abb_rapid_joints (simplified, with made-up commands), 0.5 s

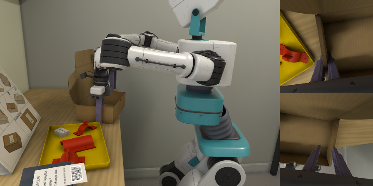R joints 104 29 -96 96 -83 94 -115, 476 -137 906, 5 -12 -99, 0 -99 12, 38. L joints 101 26 -108 96 -84 75 -112, 475 95 816, 5 -1 -100, 0 -100 1, 9. Torso joints 269. Base. Camera 181 967 1201, 12 -96 -27, -99 -14 3
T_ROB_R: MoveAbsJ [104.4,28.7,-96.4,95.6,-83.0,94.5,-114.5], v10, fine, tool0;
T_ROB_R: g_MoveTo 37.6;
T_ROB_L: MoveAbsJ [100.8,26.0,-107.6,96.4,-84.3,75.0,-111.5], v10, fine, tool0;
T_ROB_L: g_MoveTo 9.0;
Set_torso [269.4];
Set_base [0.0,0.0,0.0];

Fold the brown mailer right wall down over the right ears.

T_ROB_R: MoveAbsJ [101.4,29.0,-98.0,96.4,-85.8,91.7,-113.9], v60, fine, tool0;
T_ROB_L: MoveAbsJ [100.4,26.1,-107.6,96.3,-84.5,74.4,-111.7], v10, fine, tool0;
T_ROB_L: g_MoveTo 6.1;
Set_base [0.0,-0.1,0.0];
